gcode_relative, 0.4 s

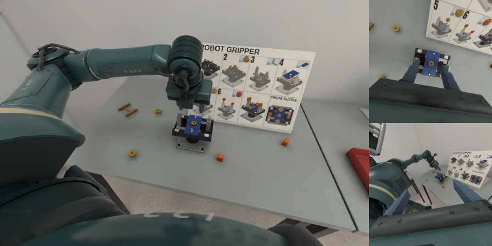R 280 -303 362, 17 97 -19, 98 -18 -5, 110. L 439 237 165, 38 14 -91, 35 -94 0, 53. Base. Head 33 45. Camera 98 43 485, 60 38 -70, 54 -84 0

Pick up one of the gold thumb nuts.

T2 G91 G1 X-56.1 Y48.0 Z-31.8 A-3.9 B7.4 C6.1 S50.0
